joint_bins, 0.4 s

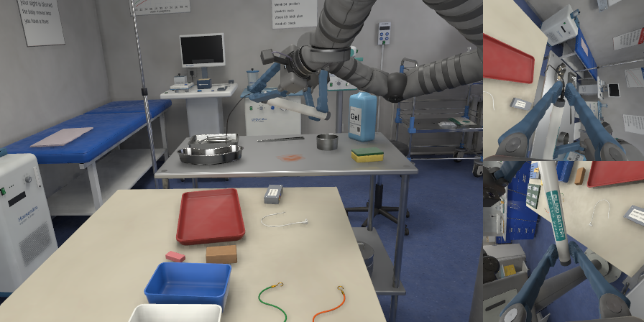R joints 67 10 -48 78 -117 117 149, 496 97 278, -39 65 -65, 68 -27 -68, 24. L joints -34 128 30 130 -161 45 -32, 606 238 345, 87 -19 -46, 29 -56 78, 6. Camera 76 1056 492, 55 -77 -32, -82 -57 -5

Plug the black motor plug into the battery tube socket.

128 128 128 128 128 128 128 0 128 128 128 128 128 127 128 0
